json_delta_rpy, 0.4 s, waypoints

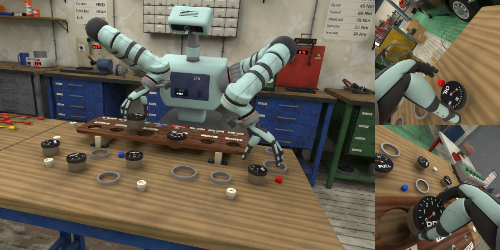R 430 -145 124, 0 -2 -100, 66 -75 2, 67, tips 14 0 105, 20 79 105, 5 79 105. L 579 315 74, -1 -1 -100, -7 -100 1, 81, tips 13 11 103, 20 -89 104, 5 -90 105. Base. Camera 1295 215 390, -94 -17 -30, -20 98 6

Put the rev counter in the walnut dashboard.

{"right": {"position": {"x": 1.5, "y": 43.1, "z": -6.0}, "rotation": {"roll": 0.9, "pitch": 0.2, "yaw": 8.0}, "grip": 0.64, "thumb": {"thumb_x": 0.2, "thumb_y": 31.0, "thumb_z": -2.0}, "index": {"index_x": -1.0, "index_y": -18.4, "index_z": -0.1}, "middle": {"middle_x": 0.0, "middle_y": -14.4, "middle_z": -1.1}}, "left": {"position": {"x": 0.2, "y": 0.1, "z": 0.8}, "rotation": {"roll": 0.1, "pitch": -0.2, "yaw": -0.1}, "thumb": {"thumb_x": 0.2, "thumb_y": 0.1, "thumb_z": 0.0}, "index": {"index_x": -0.1, "index_y": 0.8, "index_z": 0.1}, "middle": {"middle_x": 0.0, "middle_y": 0.0, "middle_z": 0.1}}, "base": {"forward": 0.1, "left": 0.0, "turn_left": 0.0}}
